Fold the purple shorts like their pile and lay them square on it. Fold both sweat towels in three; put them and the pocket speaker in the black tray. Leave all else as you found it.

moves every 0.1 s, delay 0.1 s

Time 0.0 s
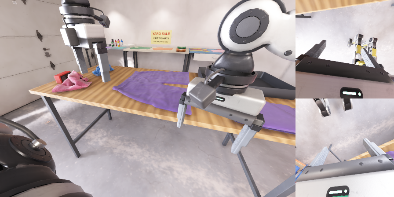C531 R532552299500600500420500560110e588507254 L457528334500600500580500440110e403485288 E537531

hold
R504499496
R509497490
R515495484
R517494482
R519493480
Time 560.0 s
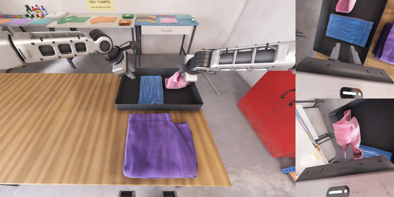C548 R544587379500571571500571429008e597522297 L480583370538585537508537408030e406525302 E500548

R498483514505500500500
R499483514505500500500
R499484514505500500500
R499484514505500500500
R498483515505500500500
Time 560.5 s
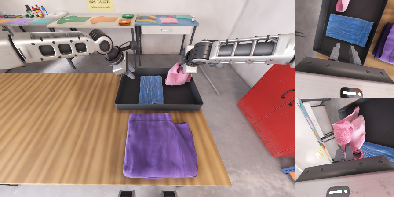C548 R544578387500565576500576435008e595520298 L480583370538585537508537408030e406525302 E500548

R498482515505500500500
R498482514504500500500
R499482514504500500500
R499483514505500500500e494493502
R499484514505500500500
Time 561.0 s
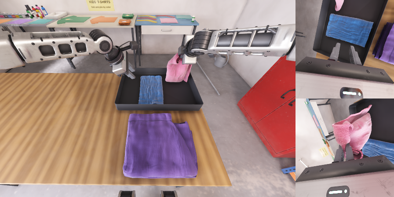C548 R543569394500559581500581441008e592519300 L480583370538585537508537408030e406525302 E500548

R499485514504500500500
R499487514504500500500
R499489514504500500500
R498491513504500500500
R499493513504500500500
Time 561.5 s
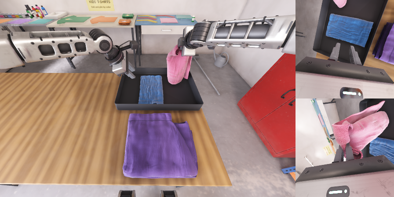C548 R542561402500553585500585447008e588516302 L480582370538585537508537408030e406525301 E500548

R499496513504500500500
R499497514504500500500
R499497514504500500500
R499497513504500500500
R499498512504500500500
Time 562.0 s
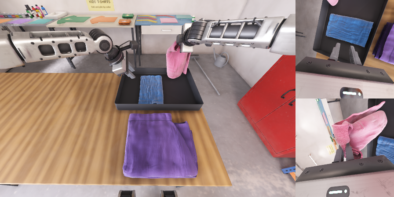C548 R542559409500548588500588452008e584518304 L480582370538585537508537408030e406525301 E500548

R499499512504500500500
R499499512504500500500
R499499511504500500500
R499498511
R499498509503500500500
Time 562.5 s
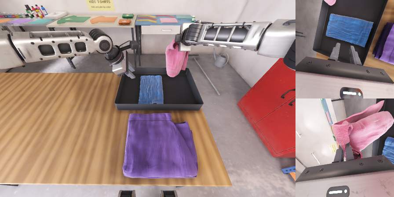C548 R541559415500542591500591458008e580521306 L480582370538585537508537408030e406525301 E500548

R500499505
R499500502
hold
hold
hold
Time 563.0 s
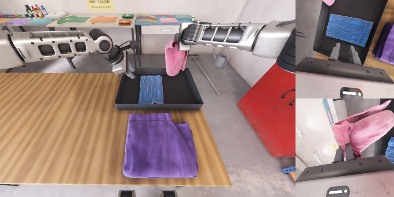C548 R541559417500541591500591459008e578522307 L480582370538585537508537408030e406525301 E500548

hold
R501503501
R501506502
R500508502
R500507501
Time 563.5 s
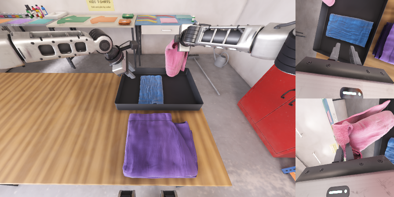C548 R541561418500541591500591459008e578523307 L480582370538585537508537408030e406525301 E500548

R500508500
R500509500
R500510500500500500500
R500509498499500501500
R501510496498500500500
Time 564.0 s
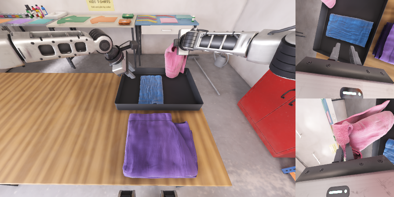C548 R541565418500541591500591459008e577526307 L480582370538585537508537408030e406525301 E500548

R501511494498500500500e503498498
R501511492498500500500e505497497
R501510491498500500500e507501497
R502511490497500500500
R502511490497500500500
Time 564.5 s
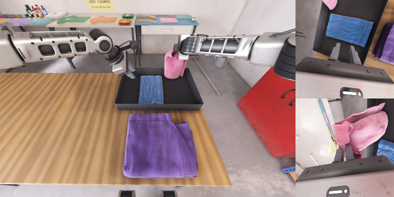C548 R541571414500545589500589455008e579526307 L480582370538585537508537408030e406525301 E500548

R501512490497500500500
R501512490497500500500
R501512489497500500500
R502512488497500500500
R502511488496500500500
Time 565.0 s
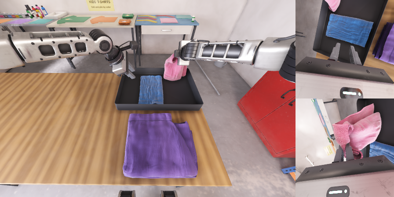C548 R542578408500550586500586450008e583527306 L480582370538585537508537408030e406525301 E500548

R501511488496500500500
R501512488496500500500
R502513488496500500500
R502512488496500500500
R501512487496500500500
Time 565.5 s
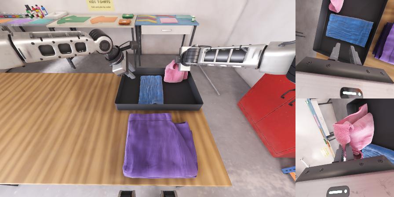C548 R543584402500556583500583444008e586528304 L480582370538585537508537408030e406525301 E500548

R501513487495500500500
R501513487495500500500e504498497
R502513487496500500500e504499498
R502512487496500500500e506501498
R502513487495500500500e505502498
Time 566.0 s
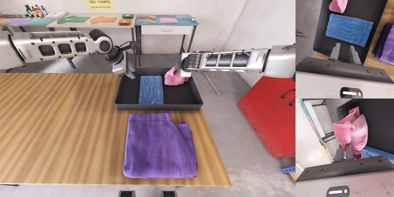C548 R544591395500562578500578438008e589529303 L480583370538585537508537408030e406525302 E500548

R501513487495500500500e504501498
R501513487495500500500e504500498
R501512487495500500500e503500499
R502512488495500500500e503500499
R501512488495500500500
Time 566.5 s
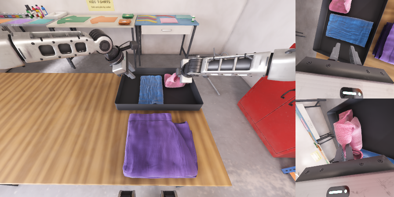C548 R544597388500569572500572431007e591529302 L480582370538585537508537408030e406525302 E500548

R501512488495500500500
R501513487495500500500
R501512488495500500500
R501511489495500500500
R501511489495500500500
